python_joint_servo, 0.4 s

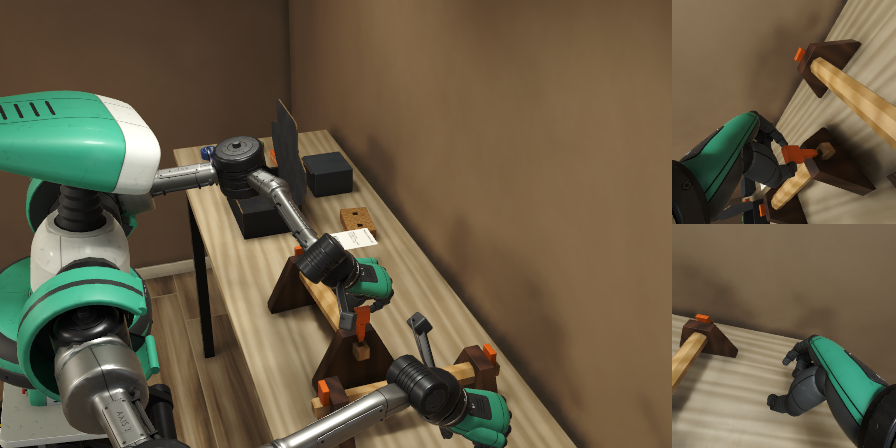R joints 101 84 -89 100 -91 51 -142, 556 -385 188, 8 37 -93, 97 -23 0, 34, tips 16 13 125, 15 80 125, 6 44 75, -10 40 66, -21 39 60. L joints 106 -2 -94 83 58 -108 70, 502 -58 186, -2 48 -88, -100 -2 1, 14, tips 15 -26 124, 15 -66 126, 7 -45 63, -11 -43 56, -22 -42 51. Torso joints 224. Base. Camera 122 -1108 1022, 26 82 -51, 95 -30 0
right.servo_j([1.769, 1.467, -1.560, 1.747, -1.595, 0.896, -2.486])
right.gripper.move(0.034)
right.move_thumb(0.016, 0.013, 0.125)
right.move_index(0.015, 0.080, 0.125)
right.move_middle(0.006, 0.044, 0.075)
right.move_ring(-0.010, 0.040, 0.066)
right.move_little(-0.021, 0.039, 0.060)
left.servo_j([1.854, -0.028, -1.633, 1.456, 1.006, -1.878, 1.228])
left.gripper.move(0.014)
left.move_thumb(0.015, -0.026, 0.124)
left.move_index(0.015, -0.066, 0.126)
left.move_middle(0.007, -0.045, 0.063)
left.move_ring(-0.011, -0.043, 0.056)
left.move_little(-0.022, -0.042, 0.051)
torso.move(0.224)
base.move(0.000, 0.000, 0.000)

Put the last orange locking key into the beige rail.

right.move_thumb(0.015, 0.013, 0.125)
right.move_index(0.015, 0.081, 0.126)
left.servo_j([1.847, -0.023, -1.638, 1.464, 0.999, -1.869, 1.232])
left.gripper.move(0.000)
left.move_thumb(0.016, -0.040, 0.121)
left.move_index(0.017, -0.051, 0.122)
left.move_middle(0.007, -0.045, 0.062)
left.move_ring(-0.010, -0.043, 0.056)
left.move_little(-0.022, -0.041, 0.051)
